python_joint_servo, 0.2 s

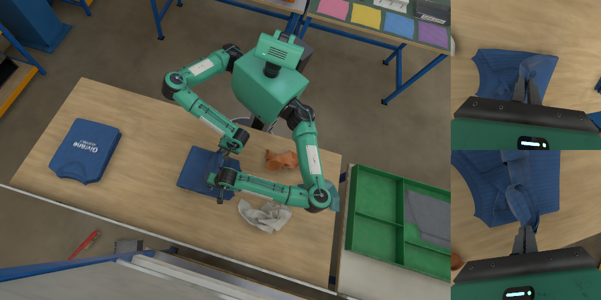R joints 107 -1 -99 107 99 -93 76, 414 78 988, 15 -26 -96, 47 -83 29, 2. L joints 99 48 -96 109 95 -71 90, 585 173 992, 15 -26 -95, 48 -83 30, 7. Torso joints 601. Base. Camera 786 351 2123, -31 -22 -93, -72 69 8
right.servo_j([1.859, -0.016, -1.735, 1.868, 1.726, -1.620, 1.322])
right.gripper.move(0.002)
left.servo_j([1.719, 0.845, -1.677, 1.901, 1.657, -1.239, 1.573])
left.gripper.move(0.007)
torso.move(0.601)
base.move(0.000, 0.000, 0.000)

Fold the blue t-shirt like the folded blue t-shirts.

right.servo_j([1.829, -0.115, -1.788, 1.827, 1.688, -1.620, 1.376])
right.gripper.move(0.005)
left.servo_j([1.674, 0.928, -1.711, 1.957, 1.611, -1.140, 1.545])
left.gripper.move(0.005)
